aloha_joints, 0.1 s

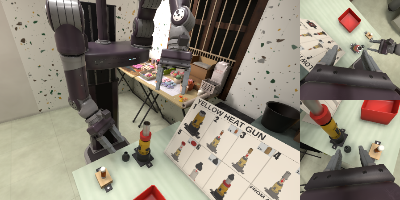R joints 12 38 69 79 140 47 -6, 432 -162 886, 58 36 -73, 53 -85 0, 54. L joints -17 28 9 101 37 22 113, 520 -5 1146, 31 -33 -89, -79 -62 -5, 74. Torso joints 853. Base. Camera 817 -342 1363, -65 55 -52, 60 80 10
[-0.298, 0.492, 0.150, 1.764, 0.643, 0.384, 1.965, 0.79, 0.217, 0.661, 1.198, 1.385, 2.439, 0.828, -0.101, 0.57, 0.853, 0.000, 0.000, 0.000]

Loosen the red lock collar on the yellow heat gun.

[-0.380, 0.603, 0.107, 1.717, 0.385, 0.424, 2.194, 0.74, 0.338, 0.607, 1.209, 1.450, 2.337, 0.833, -0.130, 0.57, 0.853, 0.000, 0.000, 0.000]
